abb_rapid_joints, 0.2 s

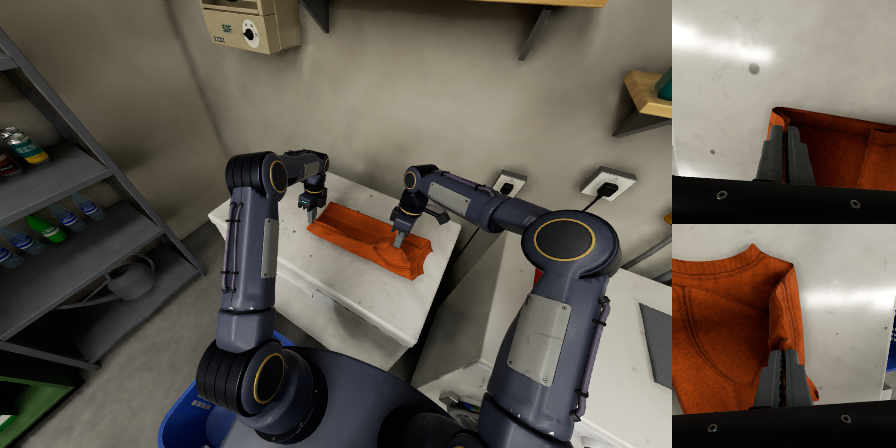R joints -9 57 26 67 -33 80 -37, 519 -6 106, -19 4 -98, -96 20 19, 2. L joints 4 53 -8 62 -18 75 -102, 560 312 51, -22 5 -97, 96 -19 -22, 3. Torso joints 526. Base. Head 20 49. Camera 48 28 687, 62 23 -75, 34 -94 0
T_ROB_R: MoveAbsJ [-9.1,57.3,26.4,67.5,-33.0,80.2,-36.8], vmax, fine, tool0;
T_ROB_R: g_MoveTo 2.5;
T_ROB_L: MoveAbsJ [4.1,52.7,-8.1,62.3,-18.3,75.3,-102.5], vmax, fine, tool0;
T_ROB_L: g_MoveTo 2.6;
Set_torso [526.0];
Set_base [0.0,0.0,0.0];
Set_head [20.1,48.6];

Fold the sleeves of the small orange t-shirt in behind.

T_ROB_R: MoveAbsJ [-8.6,60.3,26.2,62.3,-32.7,82.4,-39.5], vmax, fine, tool0;
T_ROB_R: g_MoveTo 0.0;
T_ROB_L: MoveAbsJ [4.0,55.2,-8.3,58.3,-18.4,78.3,-102.6], vmax, fine, tool0;
T_ROB_L: g_MoveTo 3.8;
Set_base [-0.1,-0.1,0.0];
